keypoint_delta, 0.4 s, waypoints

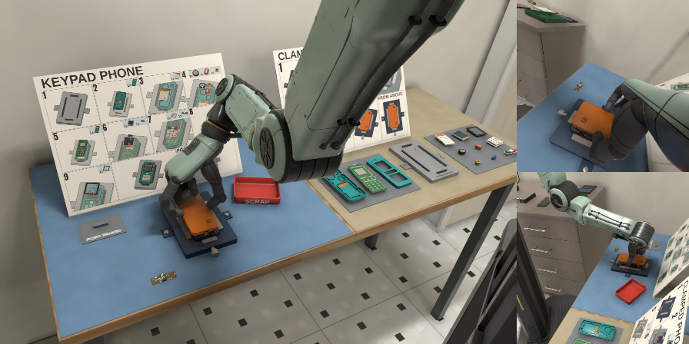R -91 640 696, 12 96 -23, -89 0 -45, 32, tips 22 22 132, 22 91 133, 8 54 76, -14 52 68. Camera 682, 4 60 80, 100 -7 0

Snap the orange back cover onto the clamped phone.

R504507502487500496514500510t500510497i501491497m500500500r500500500
